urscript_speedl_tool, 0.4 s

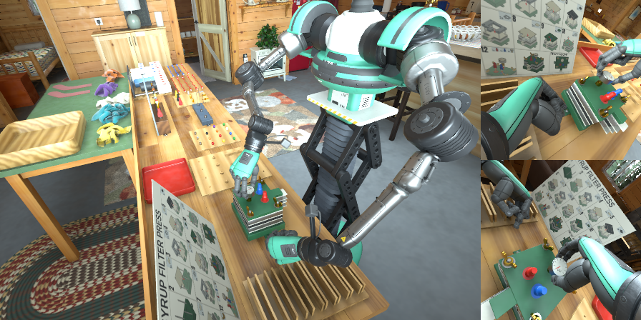R -6 581 635, 0 100 0, -59 0 -81, 33, tips 15 21 124, 24 70 125, 5 69 125, -10 41 56, -22 41 51. L 73 632 498, -3 56 83, 97 -17 15, 0, tips 21 -44 80, 17 -47 124, 7 -44 74, -10 -40 66, -22 -38 60. Base. Camera 719, -3 58 81, 100 5 0

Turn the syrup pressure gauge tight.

speedl(in_tool([-0.001, 0.000, -0.001, 0.00, -0.01, 0.76]), a=5) # right
rq_move(207) # right
set_thumb([0.000, 0.000, 0.000]) # right
set_index([0.000, 0.000, 0.000]) # right
set_middle([0.000, 0.000, 0.000]) # right
set_ring([-0.002, 0.004, -0.001]) # right
set_little([0.000, 0.000, 0.000]) # right
speedl(in_tool([0.000, 0.000, 0.000, 0.00, 0.00, 0.00]), a=5) # left
rq_move(255) # left
set_thumb([0.000, 0.000, 0.000]) # left
set_index([0.000, 0.000, 0.000]) # left
set_middle([0.000, 0.000, 0.000]) # left
set_ring([0.000, 0.000, 0.000]) # left
set_little([0.000, 0.000, 0.000]) # left
set_base([0.000, 0.000, 0.000])
